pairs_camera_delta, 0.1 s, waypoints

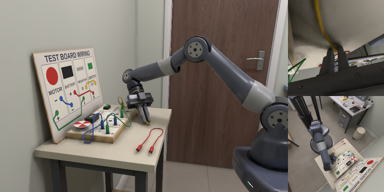R 9 102 906, 30 84 -46, 91 -11 40, 10. Base. Camera 349, 1 -97 -26

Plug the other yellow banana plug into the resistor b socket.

position x=-2 y=-13 z=-3 rotation rx=+0.0 ry=+0.0 rz=+0.1 grip=-10 | base forward=+0 left=+0 turn_left=+0.0
